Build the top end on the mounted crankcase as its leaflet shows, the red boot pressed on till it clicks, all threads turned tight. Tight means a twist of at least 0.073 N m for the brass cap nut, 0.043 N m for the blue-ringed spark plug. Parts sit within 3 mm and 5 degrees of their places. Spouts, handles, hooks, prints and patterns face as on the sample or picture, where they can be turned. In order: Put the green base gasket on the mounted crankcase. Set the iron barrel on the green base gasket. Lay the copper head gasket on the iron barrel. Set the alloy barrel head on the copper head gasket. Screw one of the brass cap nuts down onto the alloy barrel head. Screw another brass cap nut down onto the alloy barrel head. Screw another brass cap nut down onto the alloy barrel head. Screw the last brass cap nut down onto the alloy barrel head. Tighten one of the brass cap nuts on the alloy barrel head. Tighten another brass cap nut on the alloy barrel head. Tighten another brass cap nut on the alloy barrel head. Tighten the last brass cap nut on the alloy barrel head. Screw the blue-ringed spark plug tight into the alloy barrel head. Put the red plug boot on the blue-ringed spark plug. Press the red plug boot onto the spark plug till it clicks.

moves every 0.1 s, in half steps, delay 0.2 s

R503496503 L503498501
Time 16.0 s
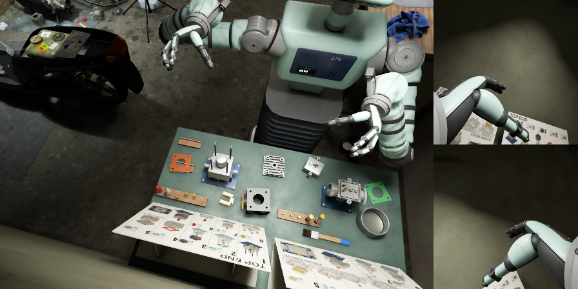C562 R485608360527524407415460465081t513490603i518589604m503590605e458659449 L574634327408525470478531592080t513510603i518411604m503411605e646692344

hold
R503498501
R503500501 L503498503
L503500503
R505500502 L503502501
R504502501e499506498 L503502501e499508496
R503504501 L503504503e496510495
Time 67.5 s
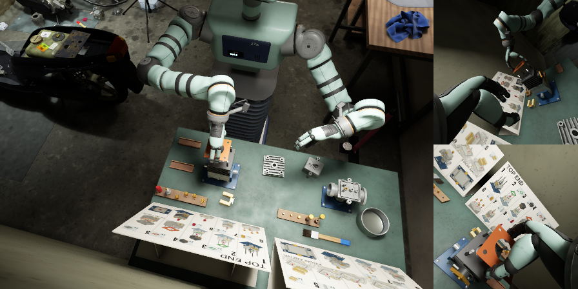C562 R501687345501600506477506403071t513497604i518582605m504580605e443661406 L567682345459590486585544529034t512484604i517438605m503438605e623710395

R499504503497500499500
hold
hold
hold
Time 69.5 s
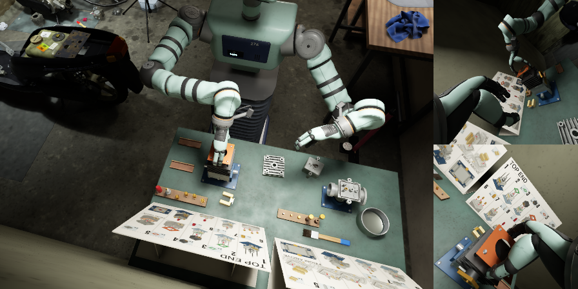C562 R502694345499600504475503403071t513497604i518582605m504580605e445664405 L567682345459590486585544529034t512484604i517438605m503438605e623710395

R499516503
R497504503
hold
hold
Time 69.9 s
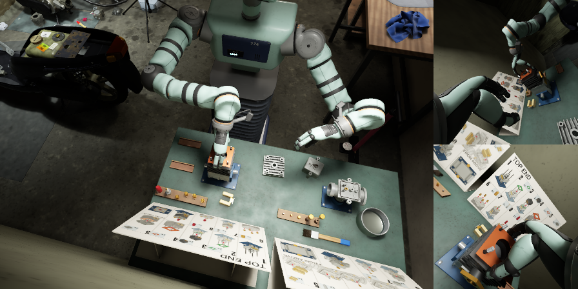C562 R503699345499600503475503403071t513497604i518582605m504580605e445668405 L567682345459590486585544529034t512484604i517438605m503438605e623710395

Rt501505501i499495501m500498501
Rt501504501i499497501m500499501
Rt500500501i500500501m500502501
Rt500495499i502503500m501506500
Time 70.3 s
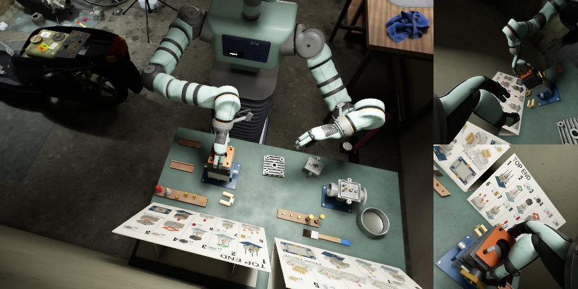C562 R502699345499600503475502403071t513497604i518582605m504580605e445668405 L567682345459590486585544529034t512484604i517438605m503438605e623710395

Rt500494499i502504500m501509501
Rt500494498m501509500
Rt500496499i501504499m501508500
R499498503m501504499
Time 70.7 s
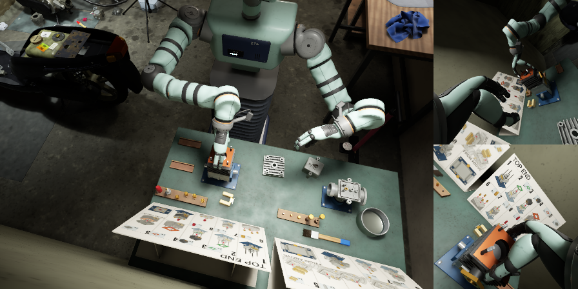C562 R502699345499600503475502403078t513493604i519585605m504582605e445668405 L567682345459590486585544529034t512484604i517438605m503438605e623710395

Rm500501500
hold
R499490504
R499468503
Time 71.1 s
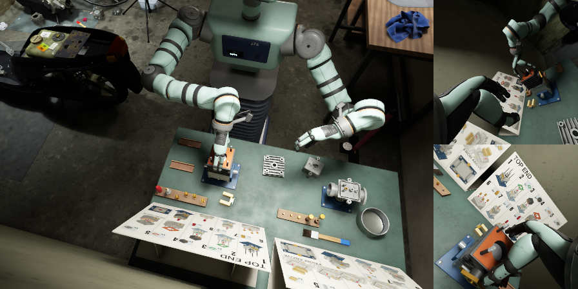C562 R502700345499600504475503403081t513489603i520589604m505590605e445668405 L567682345459590486585544529034t512484604i517438605m503438605e623710395

R497444503
R492436507494498500500
R479442514490494501500
R451460530484490503500
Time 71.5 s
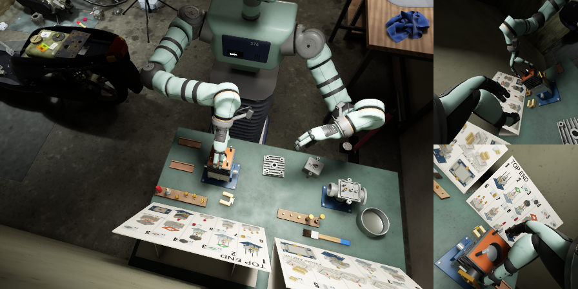C562 R502693345499600504475503403081t513489603i520589604m505590605e445664405 L567682345459590486585544529034t512484604i517438605m503438605e623710395

R426476543480486503500
R411488548480486503500e403530555
R406492552482488502500e403534568
R406492552482488502500e407534579
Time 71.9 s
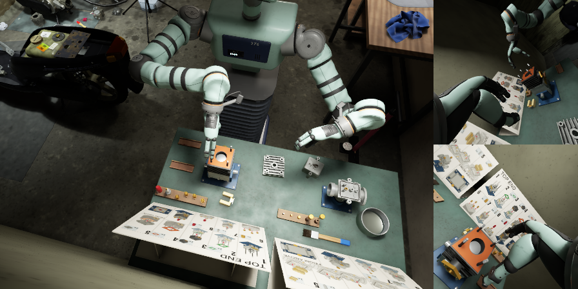C562 R493684350497600491482491402081t513489603i520589604m505590605e433662411 L567682345458590486585544529034t512484604i517438605m503438605e623710395

R408490551482486502500
R407492554481486500500
R406492552480488498500
R405492550480488498500
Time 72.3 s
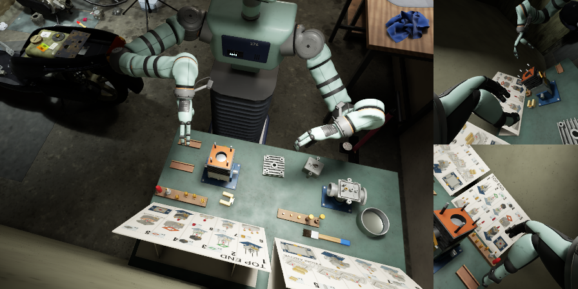C562 R475683359498598478491478403081t513489603i520589604m505590605e412669428 L567682345459590486585544529034t512484604i517438605m503438605e623710395

R409494549481488500500
R429494540485490501500
R455494528490494501500
R474496516494496500500
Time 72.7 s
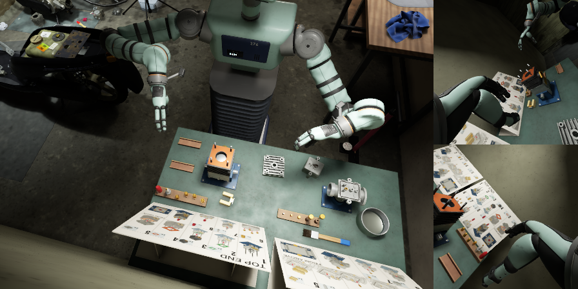C562 R452681371502592462501461408081t513489603i520589604m505590605e398670458 L566682345459590486585544529034t512484604i517438605m503438605e623710395

R486498509
R493498505
R499496503500500500500
hold
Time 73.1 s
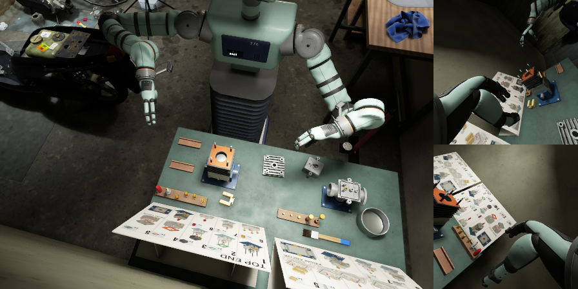C562 R445681375503590457505457410081t513489603i520589604m505590605e396666471 L566682345459590486585544529034t512484604i517438605m503438605e623710395

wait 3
R501498502
hold
R501498502
hold
hold
L489520506502506493500t500501500i500498500m500498500
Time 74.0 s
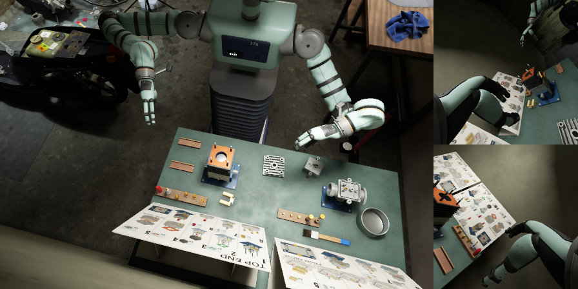C562 R445681375503590457505457410081t513489603i520589604m505590605e396666471 L566682345459590486585544529034t512484604i517438605m503438605e623710395

L478544510505514483500
L472558512505518477500
L469566513506520475500e483506495
L467570514506522475500e478510493
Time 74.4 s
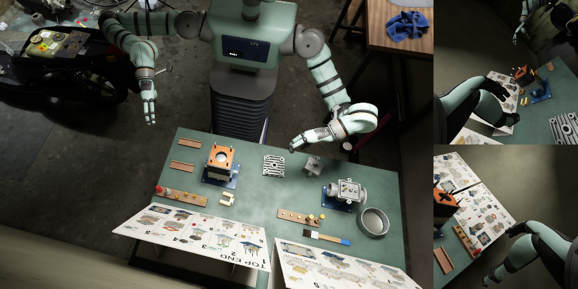C562 R445681375503590457505457410081t513489603i520589604m505590605e396666471 L563689346465593491590536524036t512485604i517436605m503436605e623710395

L467570514504522475500e478508491
L469568513502522474500e478508491
L469568513502522474500e474508492
L467570516502520474500e470510492
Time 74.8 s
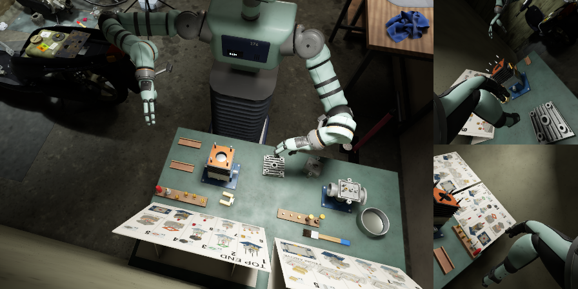C562 R445681375503590457505457410081t513489603i520589604m505590605e396666471 L557705349484599498598517509036t512485604i517436605m503436605e620712394

L469568515499520473500e468512492
L474562511498520475500
L482552508498516482500
L491534505498510488500
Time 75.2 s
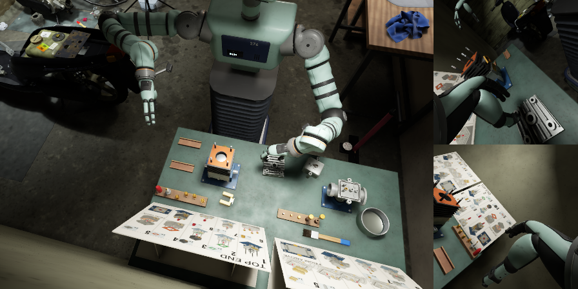C562 R445681375503590457505457410081t513489603i520589604m505590605e396666471 L550721352504600500600496493036t512485604i517436605m503436605e614715393

L499518503498506494500
L501508504499502498500
hold
L503500501
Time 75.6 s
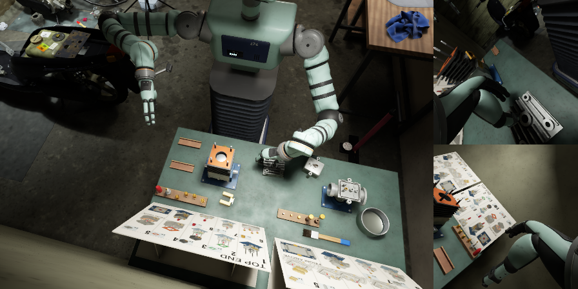C562 R445681375503590457505457410081t513489603i520589604m505590605e396666471 L548728352512599498598488486036t512485604i517436605m503436605e611716392

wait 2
L501496502
L501498502
L501508502
L503518501
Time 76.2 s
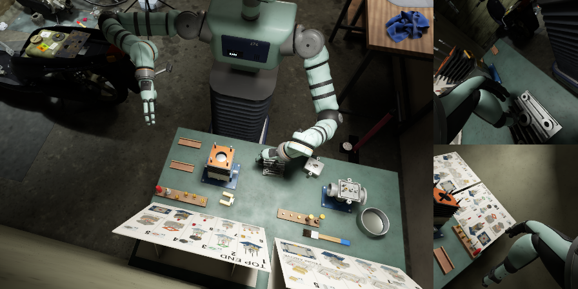C562 R445681375503590457505457410081t513489603i520589604m505590605e396666471 L549729352512599498598488486036t512485604i517436605m503436605e611717393

L503520501
L503520501e487520511
L501522502e485520512
L501520502
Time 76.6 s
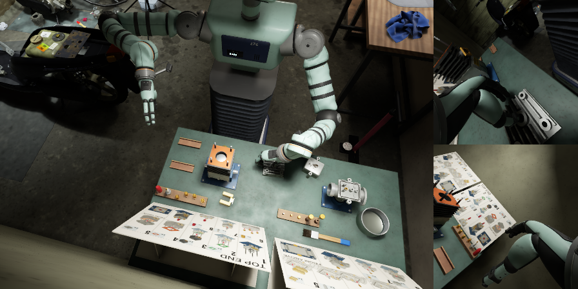C562 R445681375503590457505457410081t513489603i520589604m505590605e396666471 L549732352512599498598488486036t512485604i517436605m503436605e610719394

L501510502t500501500
hold
hold
Li500503500m500503500
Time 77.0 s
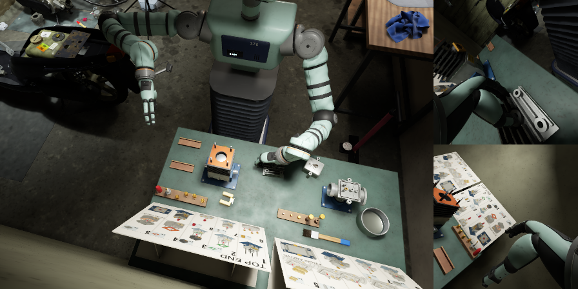C562 R445681375503590457505457410081t513489603i520589604m505590605e396666471 L549737352512599498598488486036t512485604i517436605m503436605e608722396

Li500505500m500505500
Li500505500
Li500505500m500505500
Li500505500m500505500
Lt500499500i500501500m501500500
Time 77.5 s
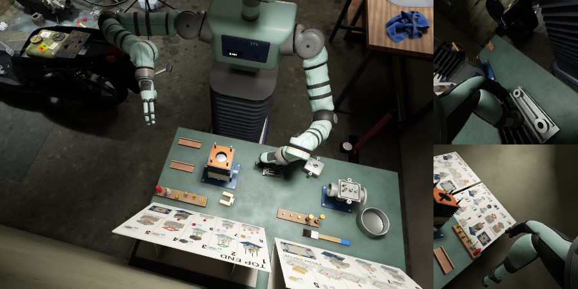C562 R445681375503590457505457410081t513489603i520589604m505590605e396666471 L549737352512599498598488486033t512486604i517440605m503440605e608722396

Lt501490499i500504499m500501499
Lt502481497i500508498m500503499
Lt502478495i500512496m500506498
hold
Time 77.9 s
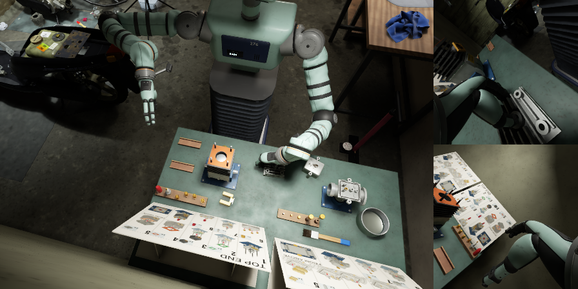C562 R445681375503590457505457410081t513489603i520589604m505590605e396666471 L549737352512599498598488486032t512486604i517442606m503441605e608722396

Lt501479495i499514496m501509497
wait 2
L501474502500496500500
L500450500500492500500
L492436496500482500500
